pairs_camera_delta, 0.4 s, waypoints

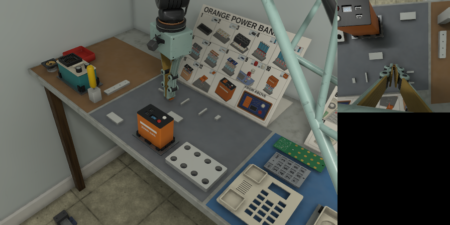R 3 -74 1019, -2 76 65, -56 -54 63, 4. Camera 643, 1 -77 -64

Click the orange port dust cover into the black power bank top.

position x=-25 y=+5 z=-89 rotation rx=-1.1 ry=+25.3 rz=+21.0 grip=-4
